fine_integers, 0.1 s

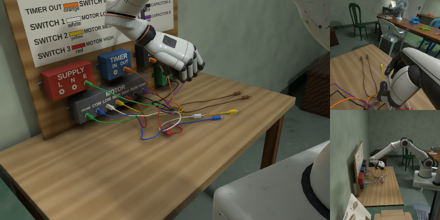R 681 -52 151, 31 -31 -90, -68 -74 2, 10, tips 25 44 154, 25 89 156, 9 61 105, -14 57 94, -31 55 84. Base. Camera -73 384 497, 79 -38 -48, -45 -89 -4
68097,-5197,15131,26961,-10420,6132,986,2451,4422,15434,2468,8948,15631,918,6129,10523,-1411,5711,9402,-3066,5523,8445,0,0,0

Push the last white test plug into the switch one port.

66777,-5245,12147,25799,-12395,5955,1033,2468,4394,15442,2451,8898,15620,904,6155,10477,-1419,5718,9421,-3036,5516,8434,12,9,1
